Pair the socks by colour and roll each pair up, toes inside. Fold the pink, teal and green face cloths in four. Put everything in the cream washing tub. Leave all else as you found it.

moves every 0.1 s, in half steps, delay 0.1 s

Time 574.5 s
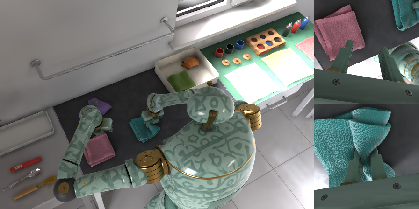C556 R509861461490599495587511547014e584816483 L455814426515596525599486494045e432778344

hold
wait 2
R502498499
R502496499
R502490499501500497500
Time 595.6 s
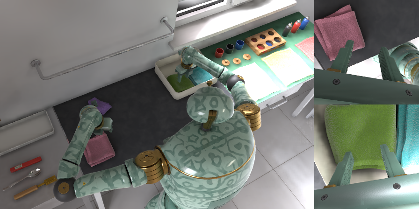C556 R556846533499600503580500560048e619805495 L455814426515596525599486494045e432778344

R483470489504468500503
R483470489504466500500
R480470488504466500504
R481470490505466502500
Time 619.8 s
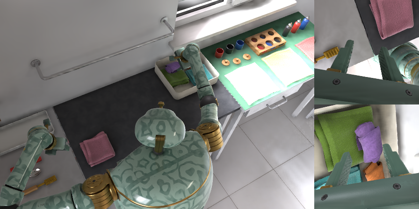C556 R544833547474590535455457579055e582811465 L410814401516596525599486493045e386778319

R463486424479518495500
R458492424480524497500
R454498424480528497500
R449500423480530499500e508490505
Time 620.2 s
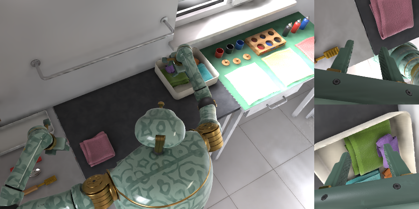C556 R537830532481595525465470588058e580813464 L410814401516596525599486493045e386778319

R449498423480532499500e522470513
R452498424480532499503e522462517
R454500424478530500500
R452502424478530500503
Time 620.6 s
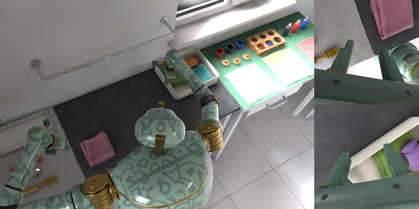C556 R526829516487598516485482597059e583809466 L410814401516596525599486493045e386778319

R451500422480530499500
R451498422480532499500
R451498422480532499500e482478513
R449500423481532501500e475484512
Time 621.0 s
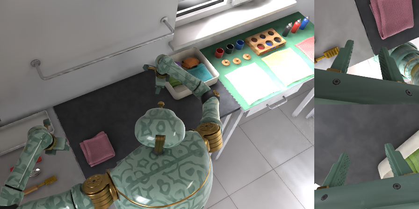C556 R516830501491599506507495600062e583803469 L410814401516596525599486493045e386778319

R445502425483530500500e471490509
R444504425487530499500
R440508427489530500500
R439512429494530500503
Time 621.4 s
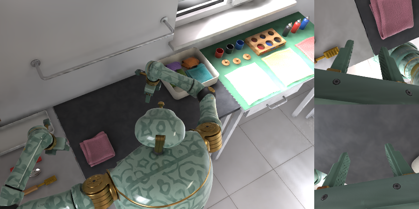C556 R505830485492600497529505596062e576800471 L410814401515596525599486493045e386778319

R437514430496530500500e451506500
R437514430496530500500e445510497
R434514429496530500500e443508496
R435516431496530500500e440506493
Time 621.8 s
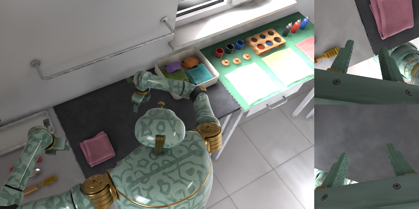C556 R492833471492600495549508587065e566801471 L410814401515596525599486493045e386778319

R435516431496530500500e438506489
R437516430496530500500e435506486
R437514430497530499500e434504485
R435514431498530501500e433504481
